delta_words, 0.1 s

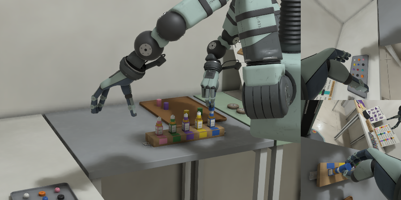R 220 525 1715, 0 100 1, -36 1 -93, 13, tips 13 26 104, 21 53 105, 5 51 105, -9 36 47. L -86 391 1210, 0 100 0, 92 0 -38, 81, tips 13 10 103, 18 -89 104, 3 -89 105, -11 -90 102. Base. Camera 1444, 0 29 96, 100 0 0

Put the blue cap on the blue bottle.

R down 9 away 1 close 13t501515495i498492498m499492496r500500500 L right 0 tipaway 0 B500500500
